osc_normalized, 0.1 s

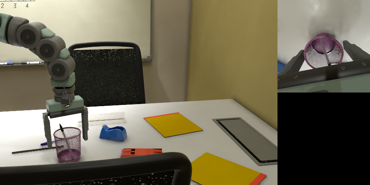R 159 580 68, 0 0 -100, 34 -94 0, 110. Base. Camera 1119 674 535, -94 14 -31, 15 99 0

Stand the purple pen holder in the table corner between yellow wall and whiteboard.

[0.000, -0.003, -0.002, 0.000, 0.000, 0.000, -0.53, 0.000, 0.000, 0.000]
